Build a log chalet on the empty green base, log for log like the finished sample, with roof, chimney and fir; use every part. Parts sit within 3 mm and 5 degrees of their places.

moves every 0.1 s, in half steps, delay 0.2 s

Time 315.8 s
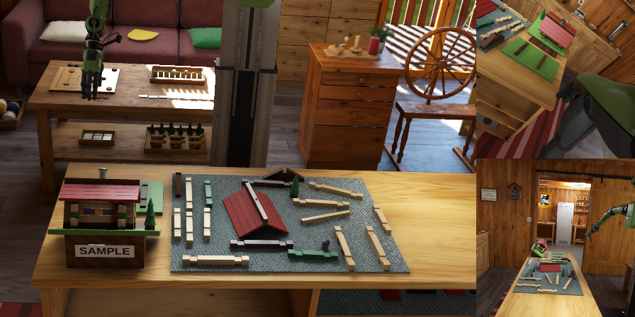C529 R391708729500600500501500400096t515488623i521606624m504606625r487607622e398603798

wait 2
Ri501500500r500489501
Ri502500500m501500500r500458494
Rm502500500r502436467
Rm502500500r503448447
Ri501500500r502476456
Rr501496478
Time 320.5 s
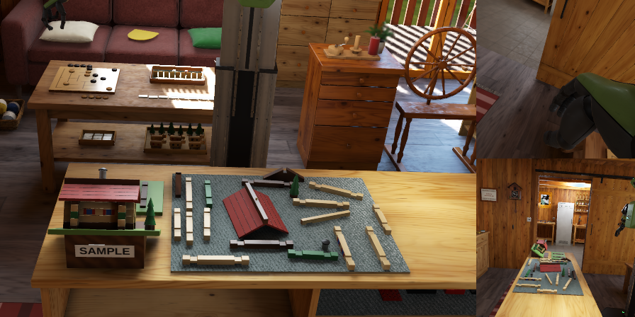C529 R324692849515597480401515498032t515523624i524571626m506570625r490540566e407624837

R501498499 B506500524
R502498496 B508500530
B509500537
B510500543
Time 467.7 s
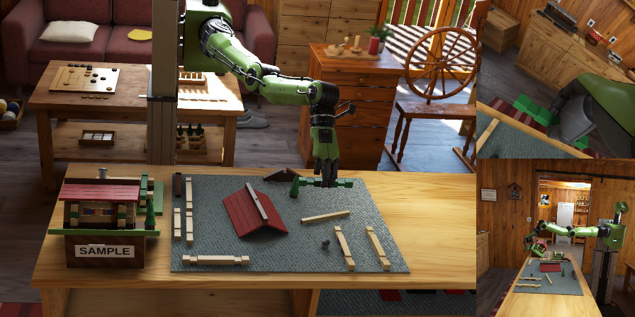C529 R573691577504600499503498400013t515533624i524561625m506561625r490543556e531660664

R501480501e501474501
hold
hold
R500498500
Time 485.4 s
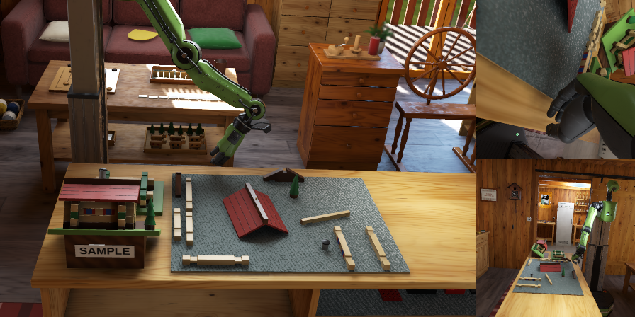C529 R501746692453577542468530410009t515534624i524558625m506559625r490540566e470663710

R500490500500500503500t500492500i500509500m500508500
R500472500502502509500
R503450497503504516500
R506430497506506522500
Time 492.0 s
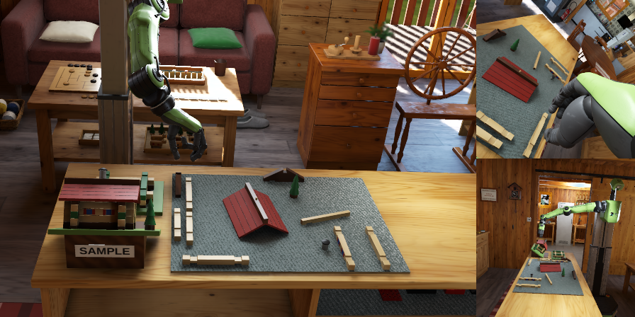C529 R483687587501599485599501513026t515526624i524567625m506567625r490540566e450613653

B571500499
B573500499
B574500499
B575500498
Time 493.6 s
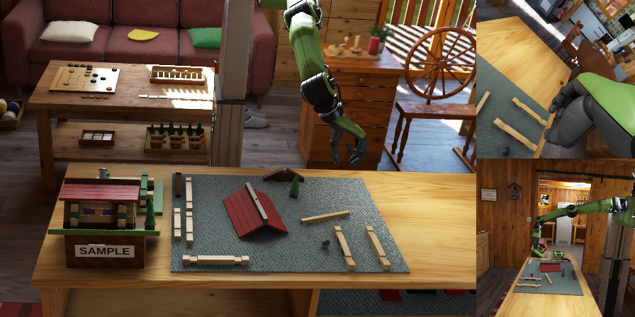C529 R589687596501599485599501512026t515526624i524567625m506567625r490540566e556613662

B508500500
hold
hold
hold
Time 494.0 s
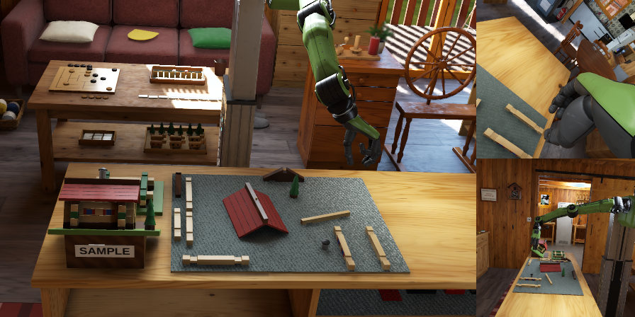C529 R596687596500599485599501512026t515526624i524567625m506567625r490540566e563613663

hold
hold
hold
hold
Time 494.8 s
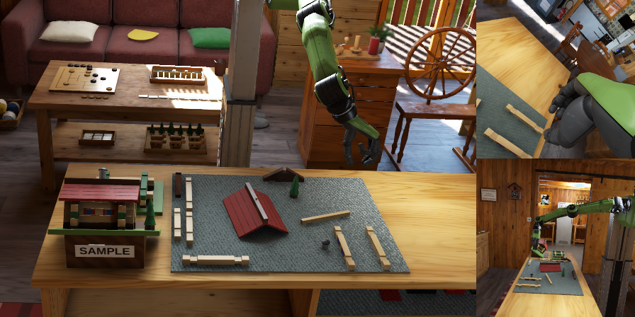C529 R596687596501599485599501512026t515526624i524567625m506567625r490540566e563613663

R497530506497502497500
R500516503
hold
R500500500500500500500
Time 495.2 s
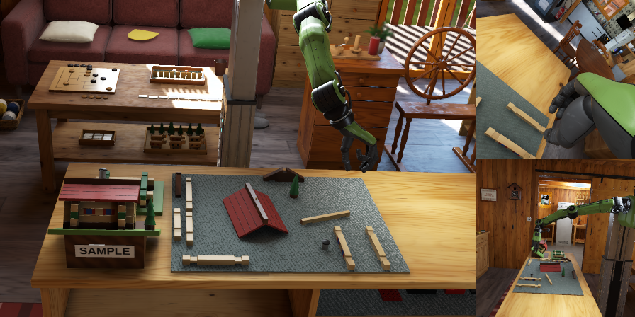C529 R595693597502599484599500511026t515526624i524567625m506567625r490540566e561615663

R500500500
hold
R500506500
R500516500e500516500
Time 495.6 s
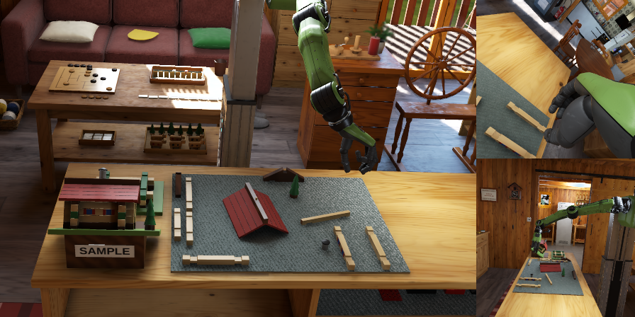C529 R595693597502599483599500510026t515526624i524567625m506567625r490540566e561615664

R500528500e500528500
R500538500e500538500
R500548500e499546501
R500556500e497550500
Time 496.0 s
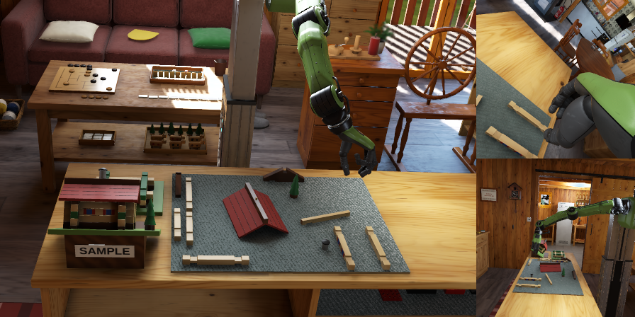C529 R595696598502599483599500511026t515526624i524567625m506567625r490540566e561618663

R500556500e496550501
R500554497e499548501
R500548497e500546500
R501548499e500546500
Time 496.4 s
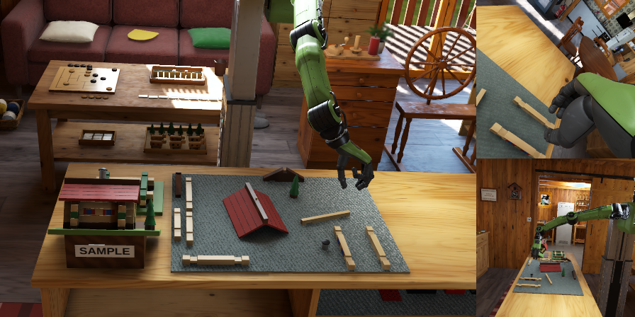C529 R595708598502599483599500510026t515526624i524567625m506567625r490540566e561629664

R501546499e500546500
R500546497e500546500
R500548497e500546500
R500546497e500546500
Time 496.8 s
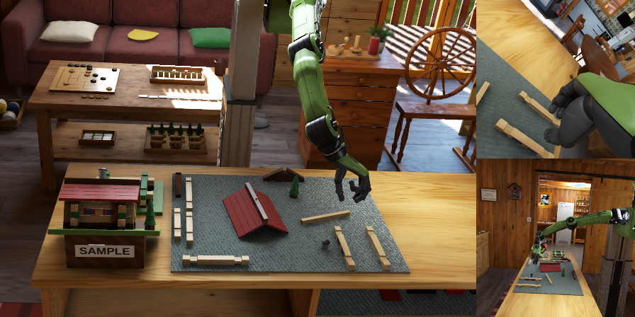C529 R595718598502598483599500510026t515526624i524567625m506567625r490540566e561639664

R501546499e500546500
R501546499e500546500
R500548500e500546500
R499548499e499548501
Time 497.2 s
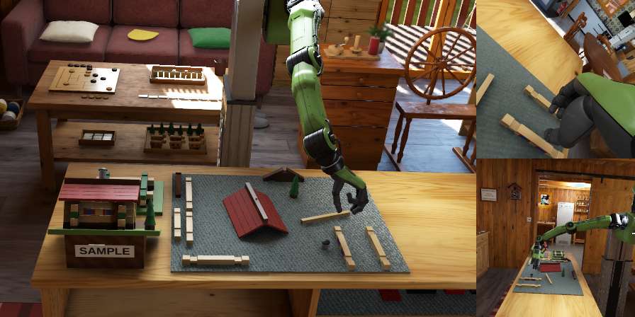C529 R595728598502598483599500510026t515526624i524567625m506567625r490540566e561649664

R499546499e500546500
R500538497e501544499
R501528499e503536500
R501516499e501520499
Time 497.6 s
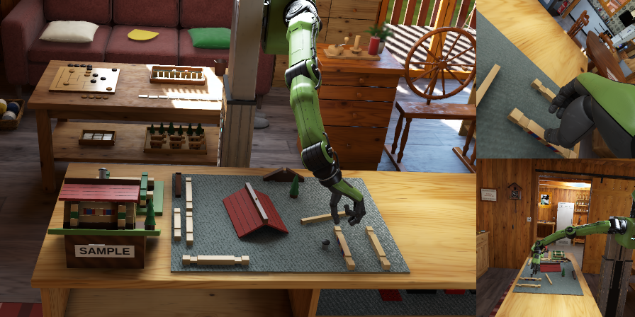C529 R595737598502598483599500510026t515526624i524567625m506567625r490540566e561659664

Re499506501
R499500501
hold
hold
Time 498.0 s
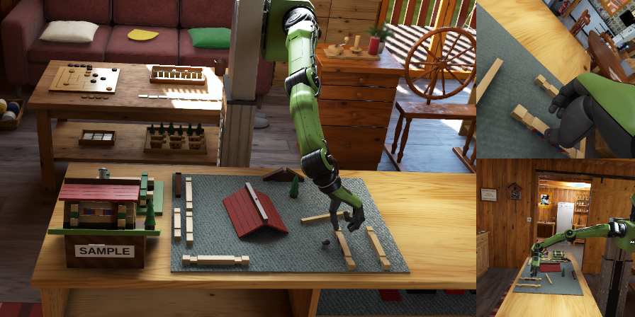C529 R595742597502599483599500511026t515526624i524567625m506567625r490540566e561664663

hold
R501518501496500498500
R500534503492502500500
R499540501489502499500
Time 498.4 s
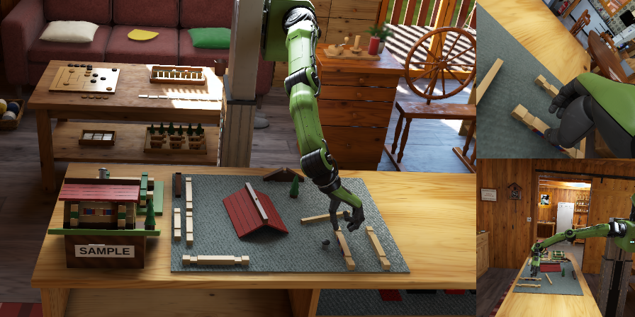C529 R595742597502599483599500511026t515526624i524567625m506567625r490540566e561664663

R500538503489502499500
R500534503489500499500
R501524501492500500500t500504500i500496500m500496500
R500512500t500505500i500495500
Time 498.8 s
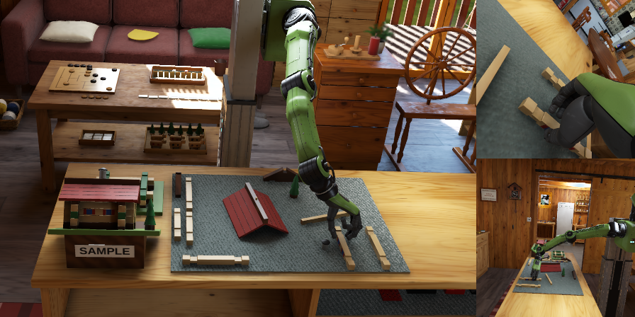C529 R595750598502597476600500509026t515526624i524567625m506567625r490540566e559666664

Ri500495500m500496500
Rt500504500i500494500m500496500
R499502501500500500500t500503500i500494500m500496500
Rt500499500i500494500m500495500
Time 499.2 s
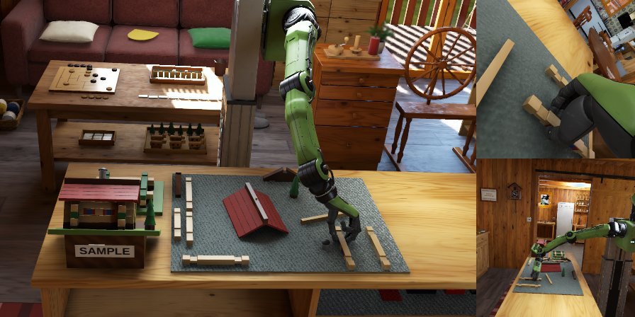C529 R595752598503596473600500509017t515531624i524563626m506563625r490540566e558668665

Rt500502499i500498499m500499499
R497504500t500508497i499497498m500498498r500500498
Rt501515496i499496498m500497498r500500497
Ri499494498m500496498
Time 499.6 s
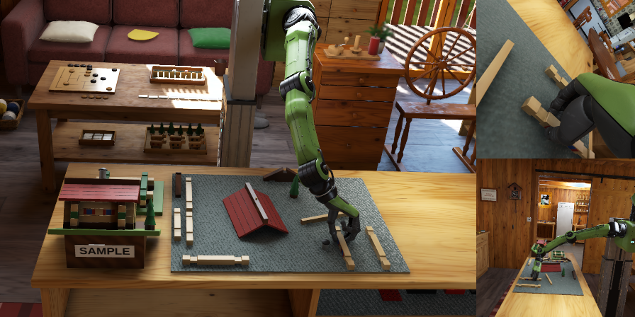C529 R595752598503596473600500510016t515530624i524560626m506561625r490540566e558668665

R499500499t501512497m500495498r500500497
R499486499504500502500i499493498r500500497
R499468499510500502500
R501442504518498502500t501507498i499495499m499496499r500500497
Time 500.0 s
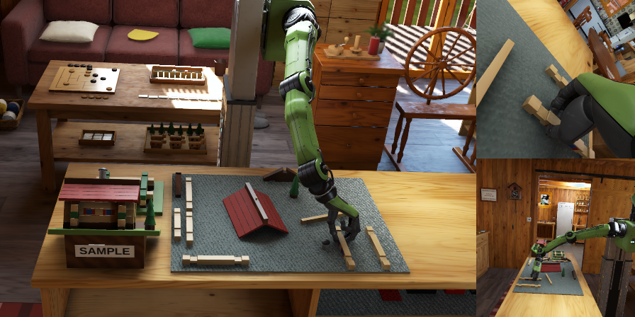C529 R595752598503596473600499509014t515533624i524561625m507561625r490540563e558668665

R501420513528496504500
R501408531543500509500t501508498r500501497
R499406550556504514500t501510497i499494498m500495498r500501497
R497406559561510517500t501511497
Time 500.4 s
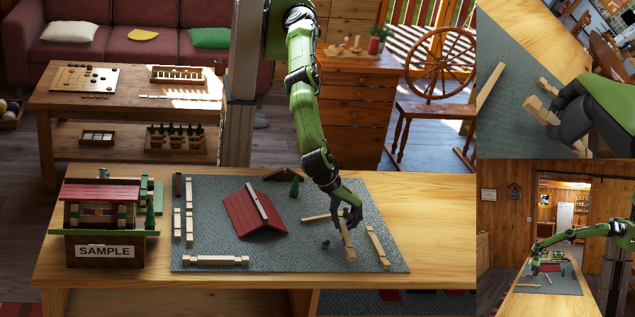C529 R595739600501599489599500511014t515532624i524561626m506561625r490540559e561662663

R494410565560512521500t502512497r500501498
R493418561557514524500
R493426555550512525500i499494498r500502499
R494444541537510520500
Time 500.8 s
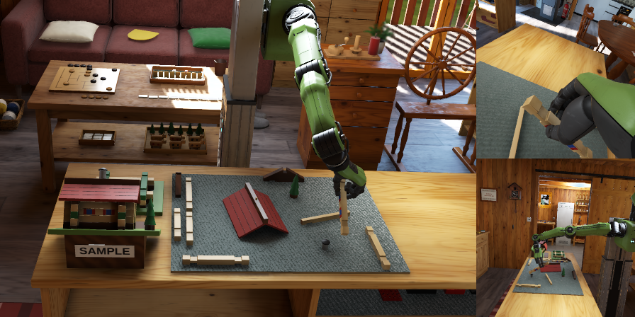C529 R594720613488594531599510506014t515532624i524561626m506561625r490542556e567656662

R497464527523506514500
R496482514512502508500t501509497i499495498
Rt501507498m500496498
hold
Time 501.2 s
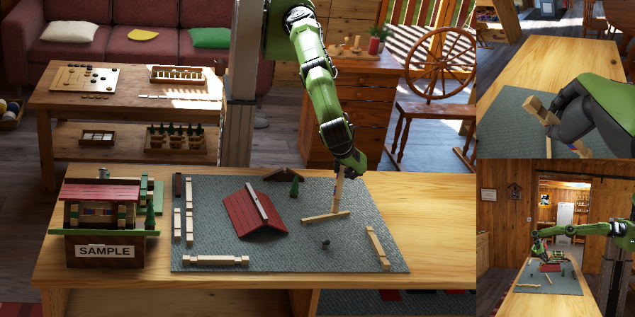C529 R592709621480583552598522503014t515532624i524561626m506561625r490543556e571653662

R501500501t501508498i499496499
hold
hold
hold
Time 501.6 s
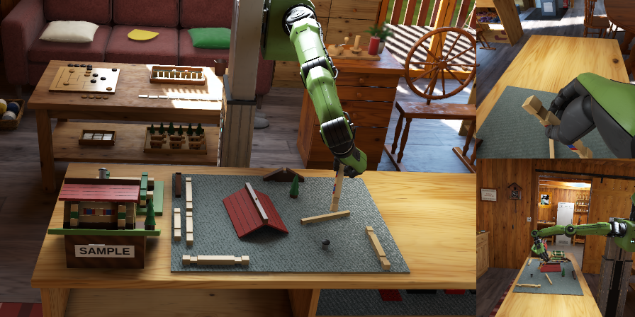C529 R592709621479582553597522504014t515532624i524561625m507561625r490543556e571653662

R503500500
hold
hold
hold
hold
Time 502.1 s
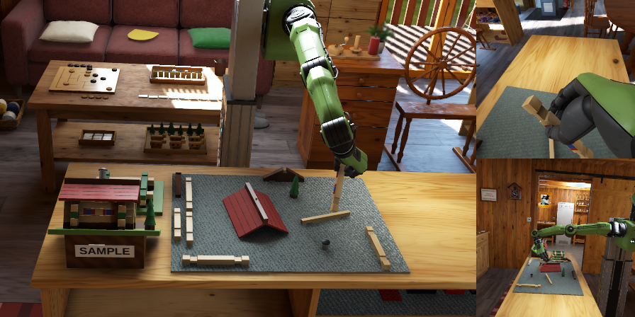C529 R592709622479582553597522504014t515532624i524561625m507561625r490543556e571653662

R500494500
R500486500e500490500
R500474500e500476500
R499464501e500464500
R499454501e500458500
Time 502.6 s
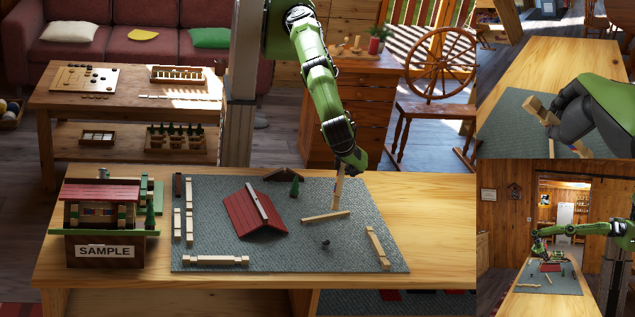C529 R593707621479582553597522504014t515532624i524561625m507561625r490543556e571652662

R499446501e503456500
R501444501e503456500
R501452501e500456500
R501458501e500456500
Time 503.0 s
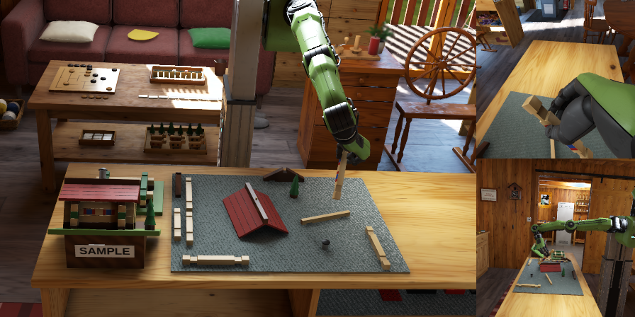C529 R592697621479582553597522504014t515532624i524561625m507561625r490543556e571644662

R499458501e500456500
R499456501e500456500
R499454501e500456500
R500454503e500456500
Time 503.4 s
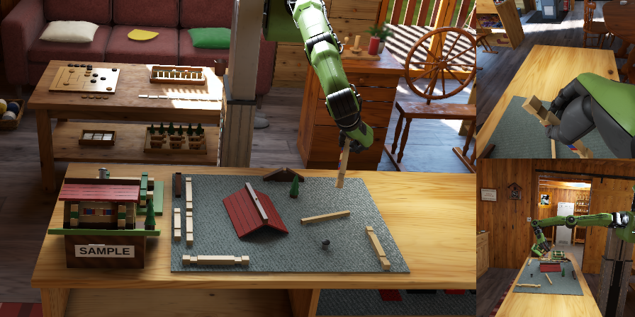C529 R592687621479582553597522504014t515532624i524561625m507561625r490543556e572634662

R501454501e500454500
R501454501e500454500
R500452500e500454500
R499452501e500456500
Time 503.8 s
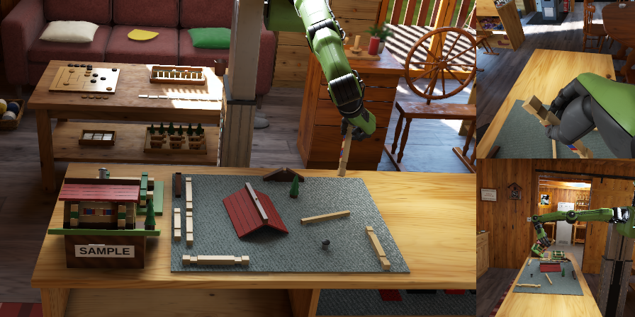C529 R593678621479582553597522504014t515532624i524561625m507561625r490543556e571625662

R500454503e500456500
R500454503e500456500
R500454500e500456500
R500454500e500456500
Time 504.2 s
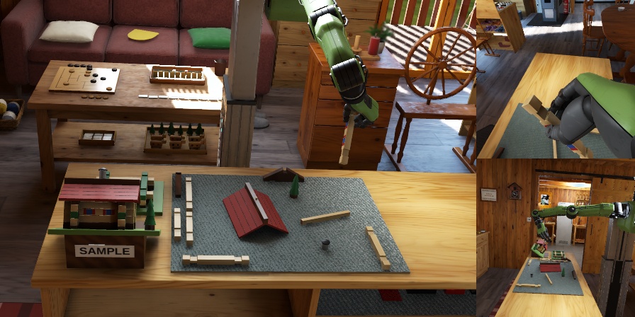C529 R592668621479582553597522504014t515532624i524561625m507561625r490543556e571615662

R501454501e500456500
R500458503e500456500
R500466503e497458500
R499474501e497466500
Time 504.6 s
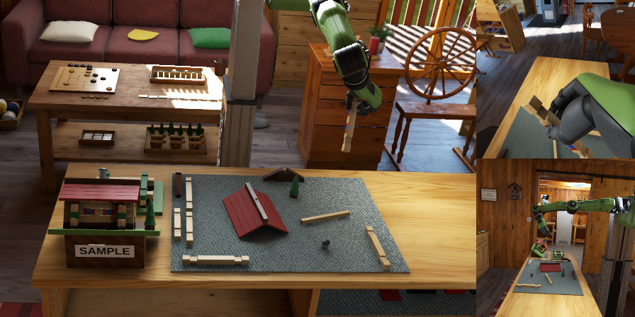C529 R593658621479582553597522504014t515532624i524561625m507561625r490543556e572605662

R500484500e497482500
hold
hold
hold
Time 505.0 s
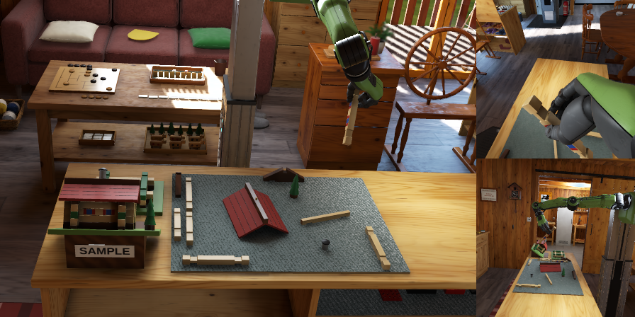C529 R592654622479582553597522504014t515532624i524561625m507561625r490543556e571598662

B496500500
B488500500
B478500500
B469500501
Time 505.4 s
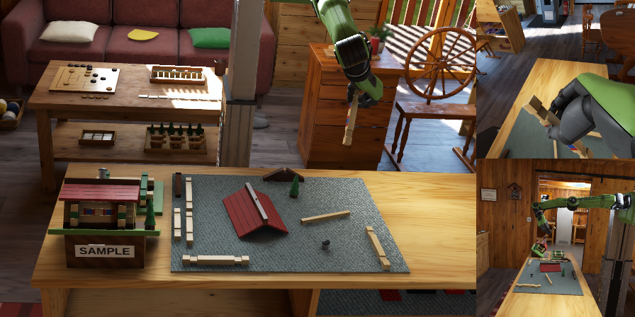C529 R592654621479582553597522504014t515532624i524561625m507561625r490543556e571598662

B461500501
B453500501
B446500501
B440500501
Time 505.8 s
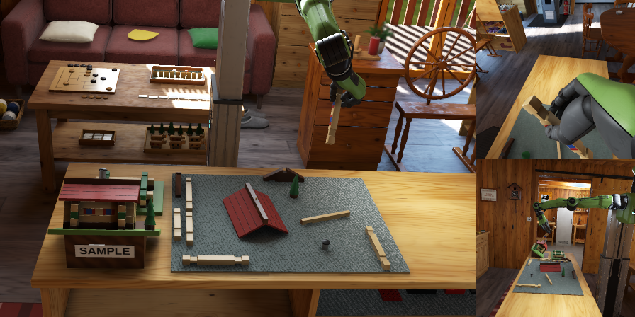C529 R581654621479582553597522504014t515532624i524561625m507561625r490543556e559598661

B436500501
B432500502
B429500502
B428500502
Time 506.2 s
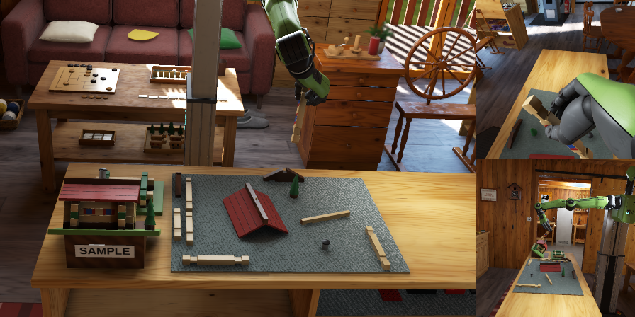C529 R553654618479582553597522504014t515532624i524561625m507561625r490543556e535598659

Ri500497499m499496498 B427500501
B428500501
B430500501
B434500501
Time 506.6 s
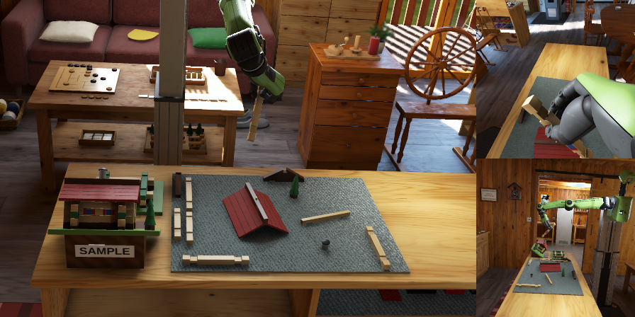C529 R527654616479582553597522504014t515532624i524561625m507561625r490543556e505598656

R501500501 B438500501
B444500501
B450500501
B458500501
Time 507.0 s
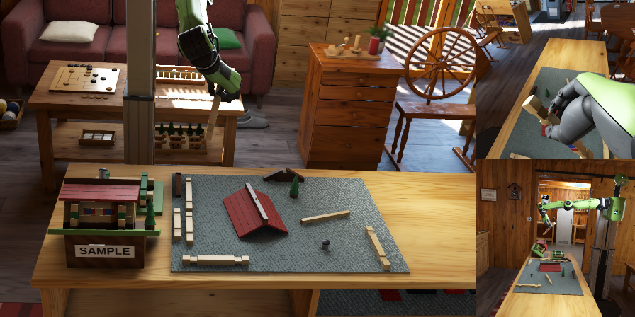C529 R496654614479582553597522505014t515532624i524561625m506561625r490543556e478598654

B465500501
B474500501
B482500500
hold
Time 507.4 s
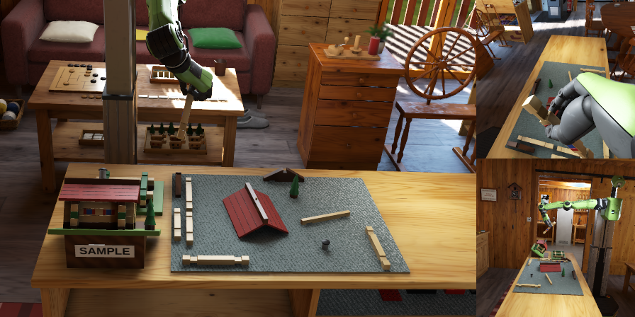C529 R479654612479582553597522505014t515532624i524561625m506561625r490543556e460598652

hold
hold
hold
hold
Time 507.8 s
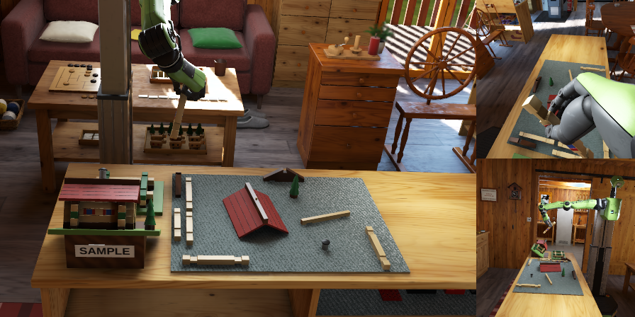C529 R477654612479582553597522505014t515532624i524561625m506561625r490543556e455598652

hold
R509526495496508501500
R524554491493516504500
R531568493491518505500t501509497m500497499
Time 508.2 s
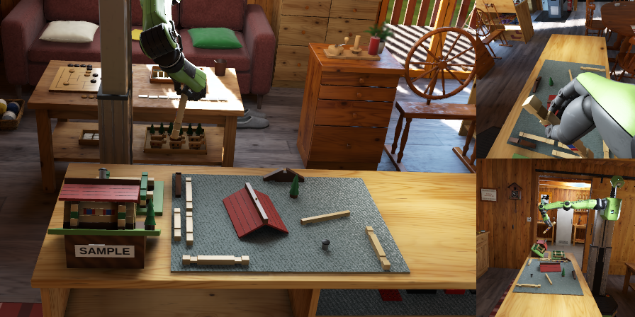C529 R477654612479582553597522505014t515532624i524561625m506561625r490543556e455598652

R531570493490520504500t501511497i499496499m500496499
R536590495486528505500t501512496i499495498m500495498
R543610499484536506500i499494499
R544618506481540506500
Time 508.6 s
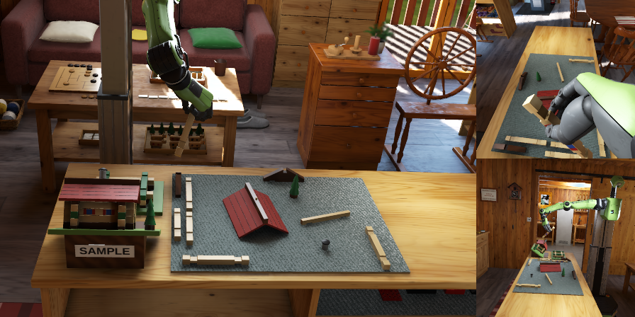C529 R483667611482584551596525492014t516533624i524562625m506562625r490543556e454599652

R543614512480542505500
R539604519480542505500i499494498
R533592527480542502500
R525580534482540501500
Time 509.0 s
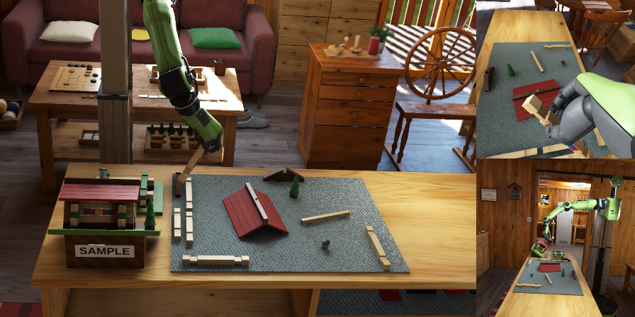C529 R493693612492590543587527459013t515533624i524561626m506562625r490543556e452600652

R519568539482540501500
R515556543480540499500
R509546549480540499500
R503534554480542496500
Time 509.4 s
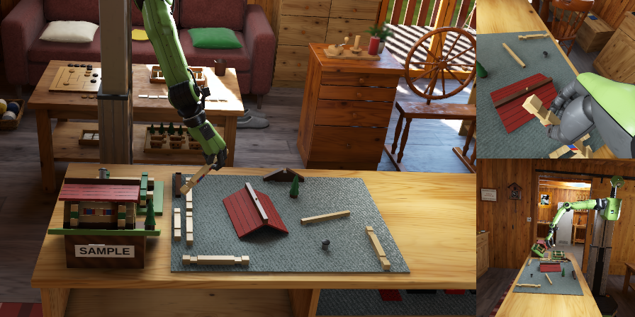C529 R498709620502595532571521433013t515533624i524561626m506562625r490543556e450601652

R496522555480542496500
R489508559480542496500
R482494560479542495500
R474480564478544493500
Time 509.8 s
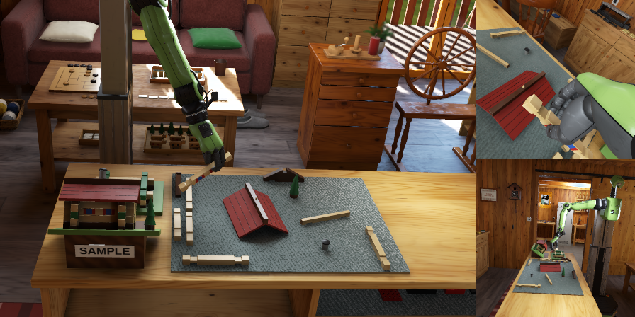C529 R499716630512598517548509413013t515533624i524561626m506562625r490543556e446603652

R466466566478544493500
R454450566476546492500
R443436562474546492500
R432424559474548492500
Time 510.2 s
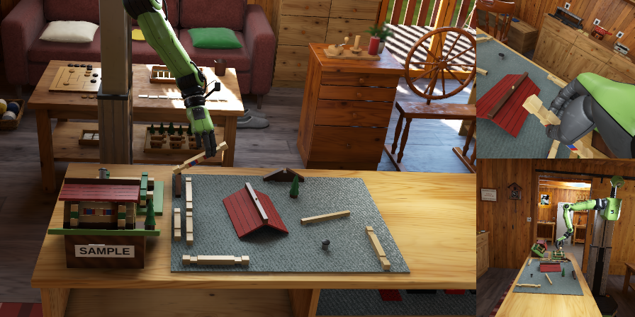C529 R494711643519598496518493402013t515533624i524561626m506562625r490543556e442605653

R425418554474548492500
R417426543476546495500
R415442528479542498500
R419474506483538502500
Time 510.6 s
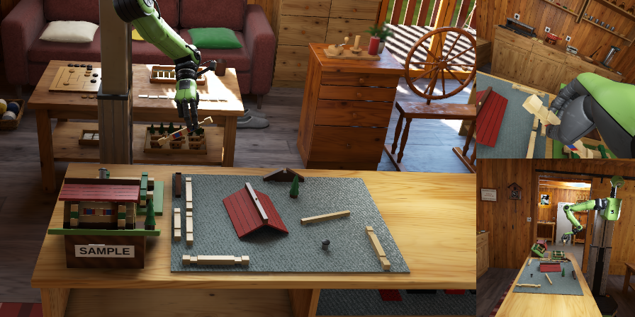C529 R480695655520594472483475405013t515533624i524561626m506562625r490543556e436608654

R423508486488532508500
R414532473492528518500
R404542468493522528500t501507498i500496499m499496498
R409538472498514537500
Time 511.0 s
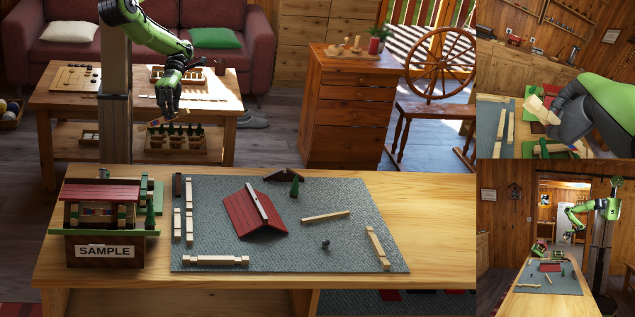C529 R462691655509590458461464415013t515533624i524561626m506562625r490543556e425614659

R426534481504502543500t502509498i499495499m500495498
R460538488515492535500t502510497i499495498m500495498
R489550494524482524500t501509498
R510566496535472517500m500496499
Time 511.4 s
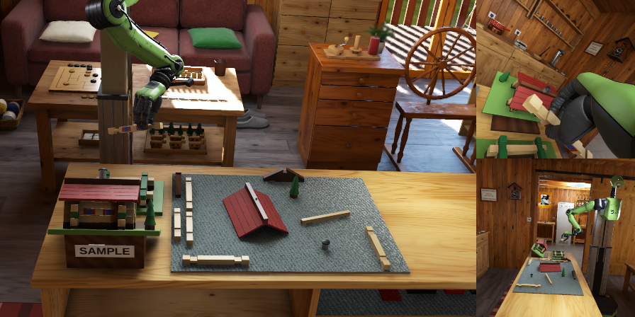C529 R444699650482589458466454418014t516532624i524561626m506561625r490543556e415619664

R520578498543462518500t500510497
R514578498543456518500t501512497m500495498
R501574499540458518500t501512496
R478568496532470514500
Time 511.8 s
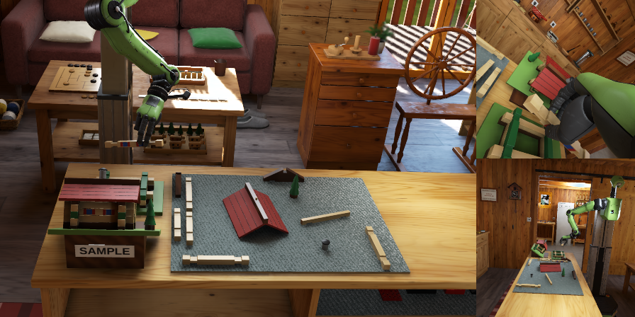C529 R446714649476594477492475404014t516532624i524561625m506561625r490543556e414620665

R458564495524484511500i499494498
R463564495515496505500
R482564498511504498500
R496552498509504498500
